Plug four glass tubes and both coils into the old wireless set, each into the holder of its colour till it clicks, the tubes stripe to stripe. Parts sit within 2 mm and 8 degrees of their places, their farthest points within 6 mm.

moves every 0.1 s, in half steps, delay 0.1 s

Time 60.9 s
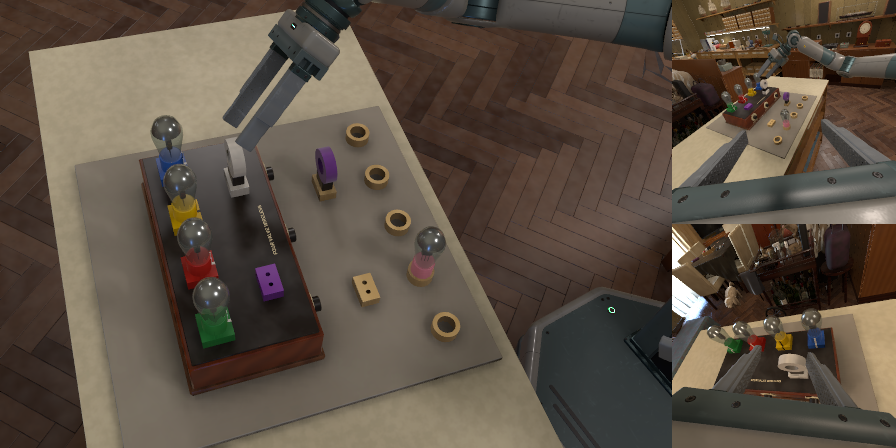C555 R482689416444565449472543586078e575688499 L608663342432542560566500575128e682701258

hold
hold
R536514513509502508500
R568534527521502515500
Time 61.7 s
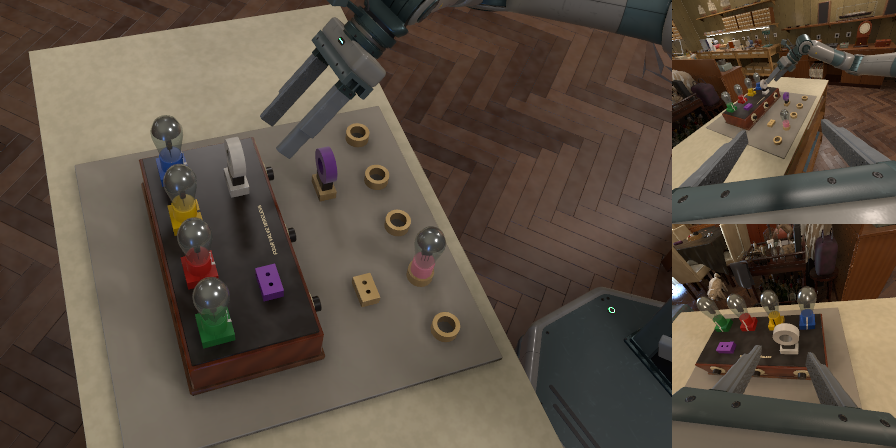C555 R499698423434566463470522593078e584688514 L608663342432542560566500575128e682701258

R599552537532500518500
R593546537530502517500
R567532526521502512500
R536516513
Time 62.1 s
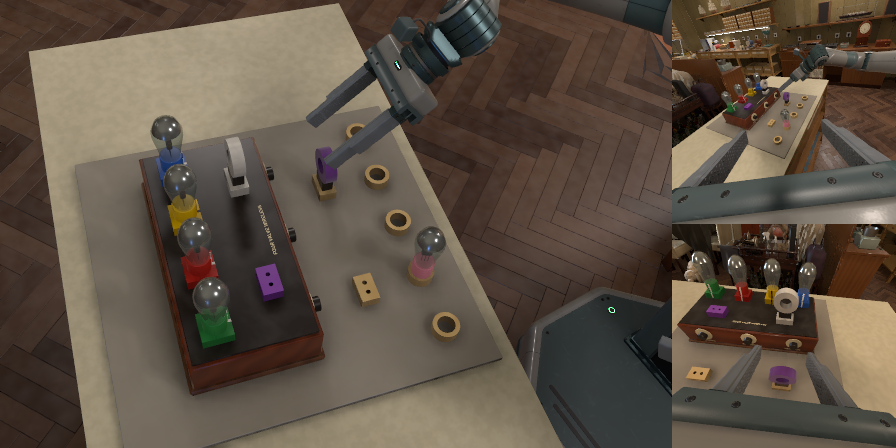C555 R514706429427564475469502595078e591685523 L608663342432542560566500575128e682701258

hold
hold
hold
R498520499e500504497
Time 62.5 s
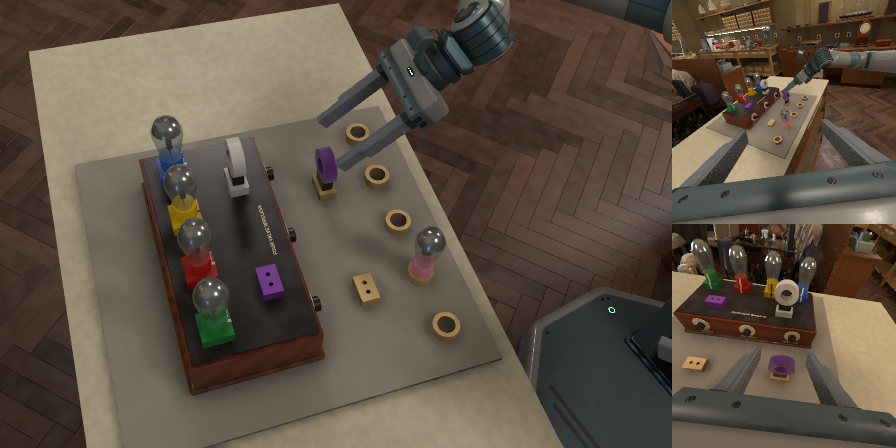C555 R515707430427564476469500595078e592685523 L608663342432542560566500575128e682701258

R493544497
R490562497501498498500
R488564496
R490550497
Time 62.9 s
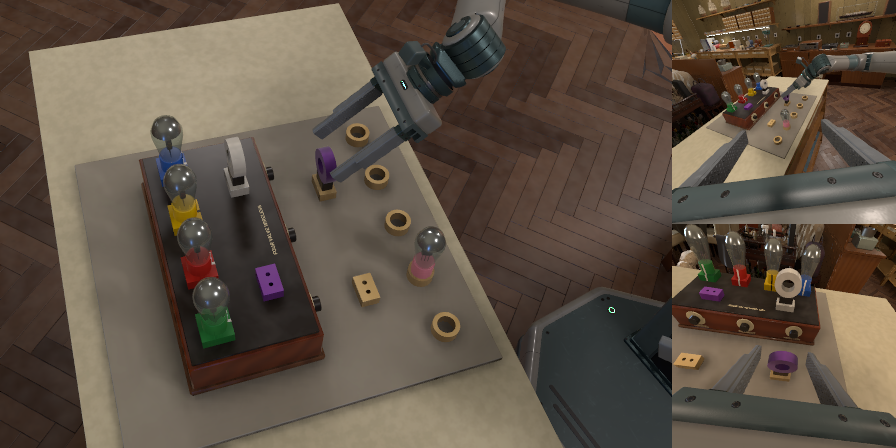C555 R513716429428565476469500595078e593688523 L608663342432542560566500575128e682701258

R495536496
R500518497
R503508500
hold
